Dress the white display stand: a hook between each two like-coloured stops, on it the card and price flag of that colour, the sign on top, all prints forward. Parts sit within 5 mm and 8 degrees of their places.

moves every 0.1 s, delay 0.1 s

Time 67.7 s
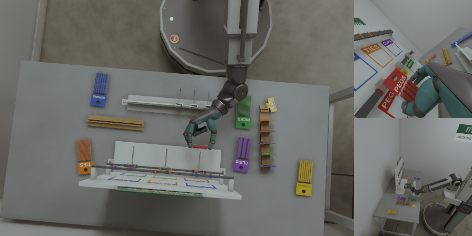C584 R519799259491507401400500509051t515512622i524579623m506579623r492529565l483531556e551786328

R497502488501501500500
R497503487
R498504488
R498505489
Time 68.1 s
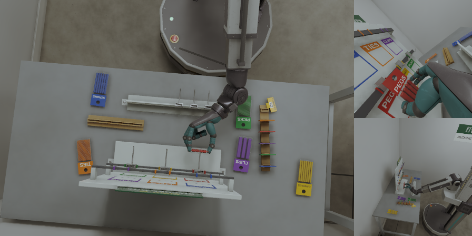C584 R518800255490508401400500510051t515512622i524579623m506579623r492529565l483531556e551788323

R498505491
R498503495
hold
hold
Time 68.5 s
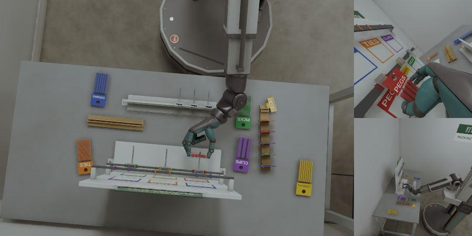C584 R518802252490508401400500510051t515512622i524579623m506579623r492529565l483531556e550789320

R499501495
R499502490t500508499i499494500m500494499
R499503490t500503500i500498500m500498500r500500499l500500501
R499503494t500499500i500501500m500501500r500500499l500500499
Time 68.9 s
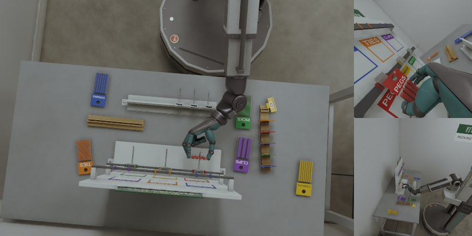C584 R518802249490508401400500510052t515512622i524579623m506579623r492529565l483531556e550790317

R499501497r499500500l501500500
Ri500501500m500501500r499500500l501500500
Rt500499500i500501500m500501500r501500500l500500501
Rt500497500i500503500m500503500r501500500
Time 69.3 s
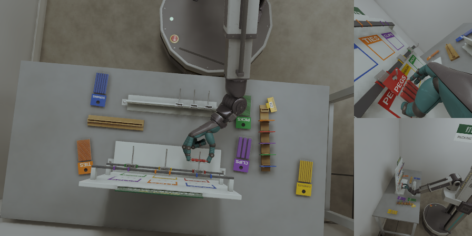C584 R518803248490508401400500510055t515511623i524581623m506581623r492529565l483531556e550790317

Rt500493500i500507500m500507500r500500503l500500504
Ri500508500m500508500r499501505l500500505
Rt500498500r499501505l499501510
Rl500500506
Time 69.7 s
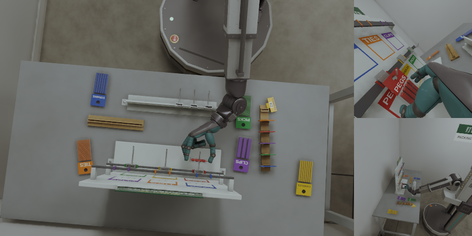C584 R518803248490508401400500510070t515504623i524589623m506589623r491529570l483531562e550790317

R499500501r500501503
R499500506r500501503l500500505
R500500513r500501503
R502499522r500501503
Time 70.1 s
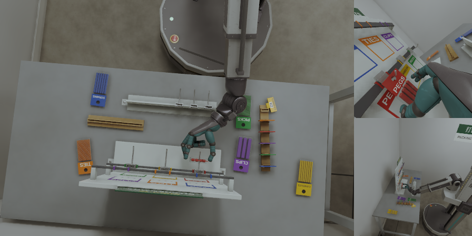C584 R518803251490508401400500510069t515505623i524589623m506589623r491531575l482531567e551790319

R504497526502500500500r500501502l500501502
R509492521508502499500
R514488514513503499500r500500501l500501502
R517488510516502499500
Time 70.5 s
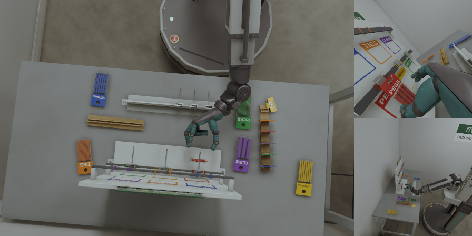C584 R522800260488519403401499512069t515505623i524589623m506589623r491532578l482531569e555782328

R520490508518501498500
R520494509519500497500
R519499511519499497500
R517503513519499498500
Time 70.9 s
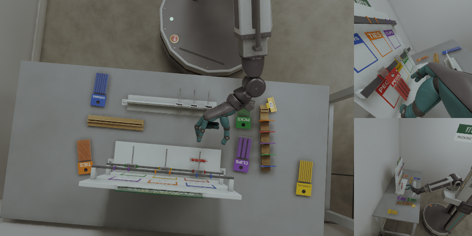C584 R530798265488542410401500513069t515505623i524589623m506589623r491531578l482532570e560771330

R515504514519500499500
R516505514519500499500
R516505514519500498500
R516504513519500498500
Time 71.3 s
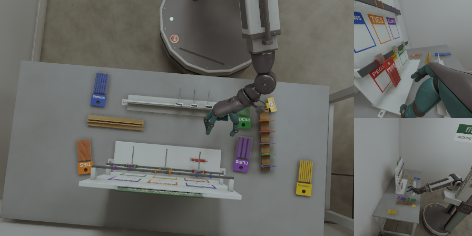C584 R539801272490569428401498513069t515505623i524589623m506589623r491531578l482532570e568761330

R516505513519499498500
R517505512519499498500
R517505512519499498500
R516505511519499498500
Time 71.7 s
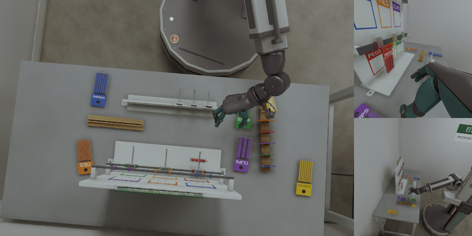C584 R548804279493587451401498511069t515505623i524589623m506589623r491531578l482532570e573756327

R515506511519499498500
R515507511519499498500
R515508511519499498500
R515509511519500498500
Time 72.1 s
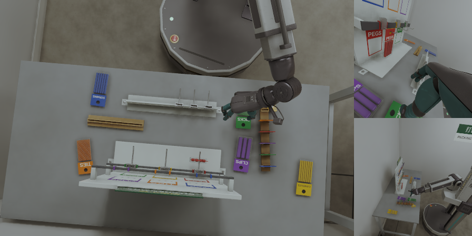C584 R555808286496597477400498509069t515505623i524589623m506589623r491531578l482532570e578754321

R514510510519500498500
R513512509518499498500
R511514508515499498500
R507515504510500498500
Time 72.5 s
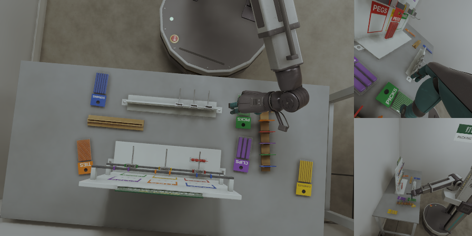C584 R562813291499600503400499507069t515505623i524589623m506589623r491531578l482532570e583757314

R503514502505500499500
R500508501502500500500
R499503500
hold
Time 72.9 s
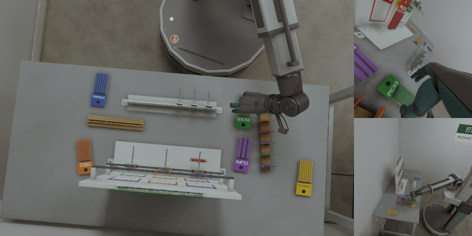C584 R563817292500600508400499507069t515505623i524589623m506589623r491531578l482532570e584760312

hold
R499504499500500499500
R499510499
R499513499
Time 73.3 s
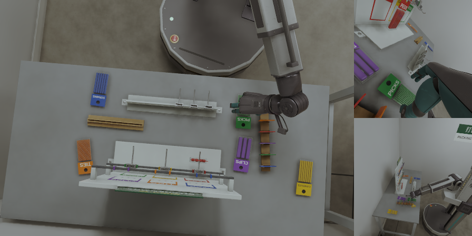C584 R563818292501600508400500507069t515505623i524589623m506589623r491531578l482532570e584761312

R499513499
R499513499
R499512500t500502500m500499500
R499510500t500505499i500496500m500495499
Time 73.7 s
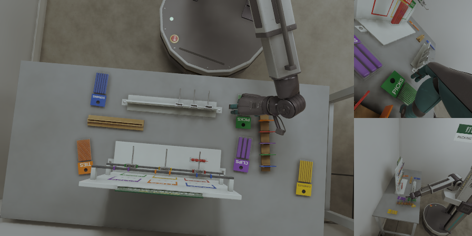C584 R563825291501600508400500508069t515506623i524589623m506589623r491531578l482532570e584767312

R499508500
R499505499t500504500i500495500m500495500
Ri500495500m500495500
Ri500494500m500495500
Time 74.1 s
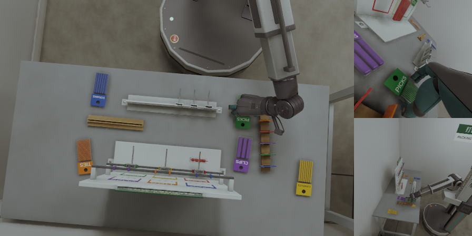C584 R563827291501600508400500507058t515511622i524583623m506583623r491531578l482532570e584769312

Rt500502500i500495500m500495500
Rt500503500i500495500m500495500
Rt500500499i500499500m500501500
Rt500506499i499498500m500499500r500500499l501501500
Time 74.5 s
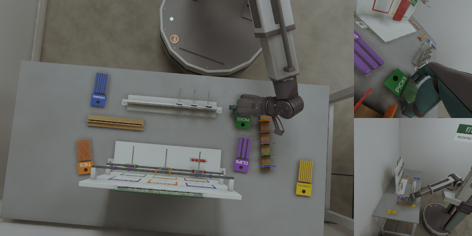C584 R563827291501600508400500507054t515510622i524579623m506579623r491531578l482532570e584769312

Rt500511499i499496500m500497499r500499496l501500497
Rt500513499i499494500m500494499l502499496
Ri500493500m500493499r500499496l502499496
R499499500t501512498i500492499m500492498r500499496l502500496
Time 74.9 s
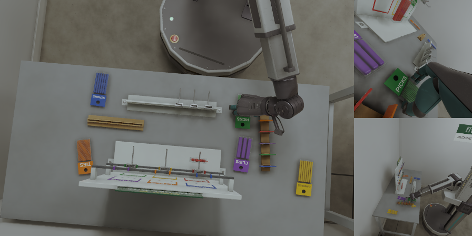C584 R563827291501600508400500507052t515513622i524579623m506579623r492531575l483531566e584769312

R499494500m500493499r500499496l501499496
R499489499t501513498r500499496l501499496
R497483497498499500500r500499496l501499496
R494480493495500500500i499492500r500499496
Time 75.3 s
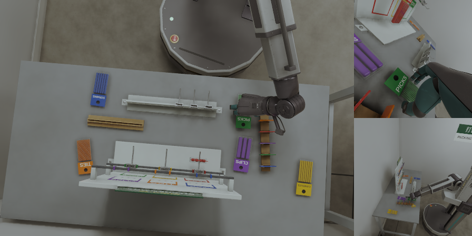C584 R563823291501600506400500507051t515513622i524579623m507579623r492529571l484530561e583765312

R489482486490501501500r500499496l500500498
R484486480486501501500r500499496
R480490479484501501500
R478491479482501502500r500500496l500501499
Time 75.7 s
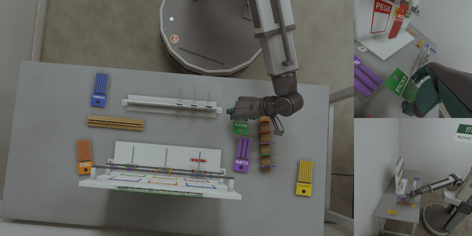C584 R557816283499599488400500508051t515513622i524579623m507579623r492528567l483530558e578760314

R476492480481501502500
R473493482481500502500
R470494486481500502500
R467495488481501502500
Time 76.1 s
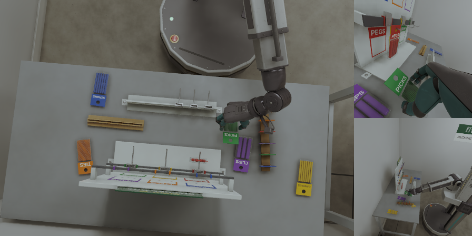C584 R545813274496592461400500509051t515513622i524579623m507579623r492528565l483531557e570761318

R465495491482501502500
R463495493482501502500
R460496496481501502500
R458496498481501502500
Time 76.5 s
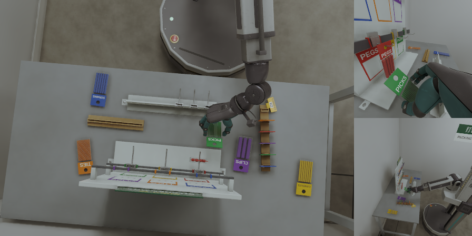C584 R529810270493577437401500510051t515513622i524579623m507579623r492528565l483531557e558765325

R455496501482500503500
R454496502482500503500
R453496502481501502500
R453495502481501502500
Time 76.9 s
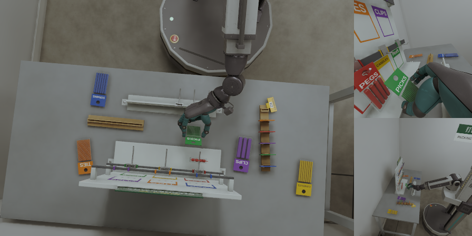C584 R509807270491557418401499511051t515513622i524579623m507579623r492528565l483531557e543771332

R454495502483500502500
R455496502484500502500
R456496501484500501500
R457496499485500500500
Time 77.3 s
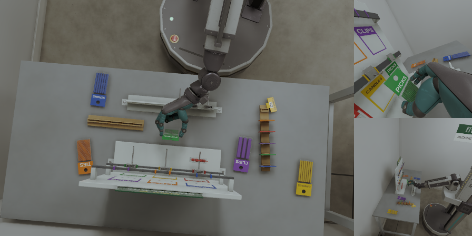C584 R490803270490535407401499510051t515513622i524579623m507579623r492528565l483531557e528778336

R458496499486500500500
R457496498486500500500
R459496494487500500500
R463496490489499500500
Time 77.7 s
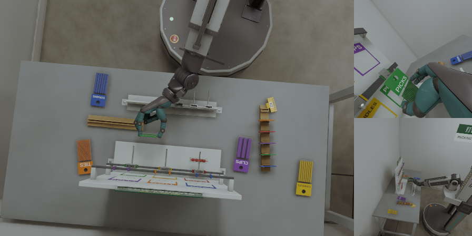C584 R472801268491515402400501509051t515513622i524579623m507579623r492528565l483531557e512784335

R475497488492499500500
R487498489
R495499493
hold
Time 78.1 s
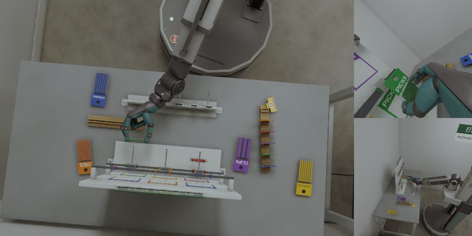C584 R465799264492508401400501508051t515513622i524579623m507579623r492528565l483531557e506786331

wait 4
R500501499
hold
hold
hold
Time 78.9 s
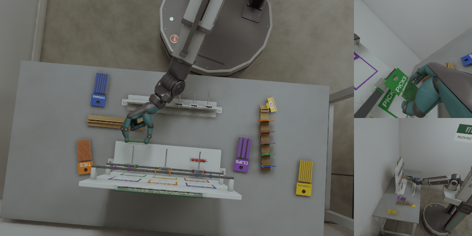C584 R465799264492508401400501508051t515513622i524579623m507579623r492528565l483531557e506787331

R499499496499501501500
R499498492499502502500
R498499489
R498500488
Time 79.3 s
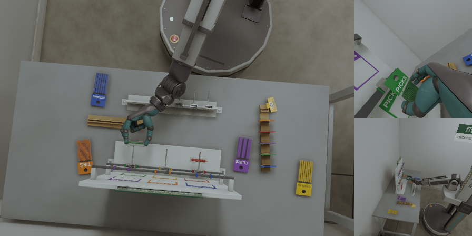C584 R465799261490507401400499510051t515513622i524579623m507579623r492528565l483531557e506787328

R498503489
R499505491
R499505493
R499504494
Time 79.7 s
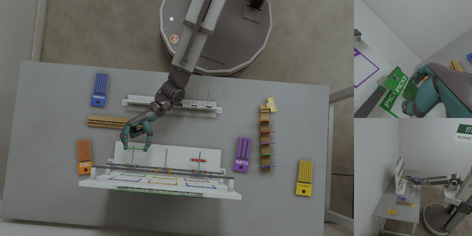C584 R464800257490507401400499510051t515513622i524579623m507579623r492528565l483531557e506789324

hold
R499501499
hold
hold
R499501495501500501500
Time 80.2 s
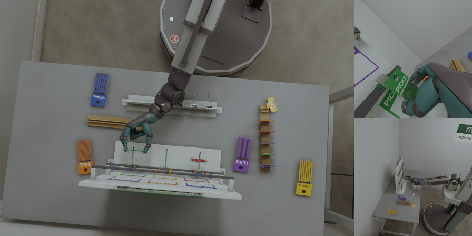C584 R464801256490507401400499510051t515513622i524579623m507579623r492528565l483531557e505789323

R499502490502500501500t501509499i500494500m499494499
R498503490t500503500i500498500m500498500r500500499
R498503494t500499500i500501500m500501500r500500499
R499502497r499500500
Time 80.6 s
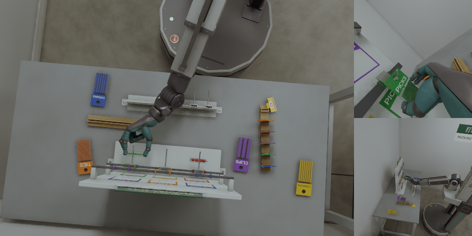C584 R464802253490509401400498510053t515512623i524580623m507580623r492528565l483531557e505790320

Ri500501500m500501500r499500500
Rt500499500i500501500m500501500r500500499
Rt500497500i500503500m500503500r501500500
Rt500493500i500507500m500507500r500500503l500500503
Ri500507500m500508500r499501505l500500505
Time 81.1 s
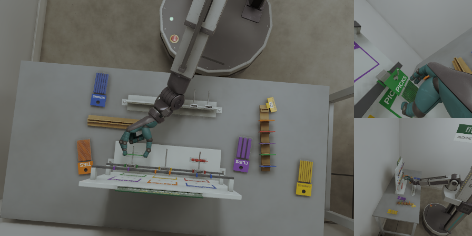C584 R464802253490508401400498510059t515509622i524583623m507583623r492528566l483531557e505790320

Rt500497500r499501505l500501509
Rl500501506
R499500501i499501500r500501503
R500500506r500501503l500501502
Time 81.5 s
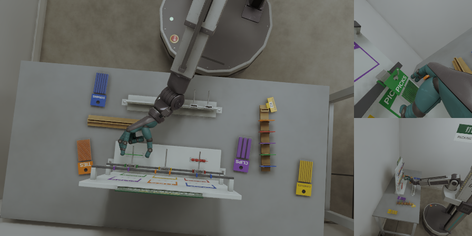C584 R464802253490508401400498510070t515505622i524589623m507590623r492529572l482531564e505790320

R501500512r500501503l500501502
R502500521r500501503l500501502
R505500526501501500500r500501503l500501502
R515498522504502500500l500500504
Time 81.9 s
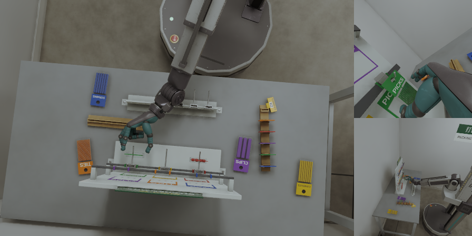C584 R464802260490509401401498510070t515505622i523589623m507590623r492531576l482532567e507789328

R526497515508502500500
R534498507510503501500
R539499500511504501500
R544500497512505501500
